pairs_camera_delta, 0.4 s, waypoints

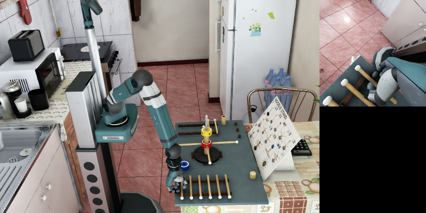R 113 413 1604, 66 66 35, -75 56 36, 8, tips 17 30 106, 18 63 108, 7 43 75. Base. Camera 1192, -8 -87 -50

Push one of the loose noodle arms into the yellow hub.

position x=+2 y=+5 z=+3 rotation rx=+0.0 ry=+0.0 rz=+0.0 grip=-8 thumb thumb_x=+0 thumb_y=+5 thumb_z=+0 index index_x=+0 index_y=-8 index_z=+1 middle middle_x=+0 middle_y=+0 middle_z=+0 | base forward=+0 left=+0 turn_left=+0.0
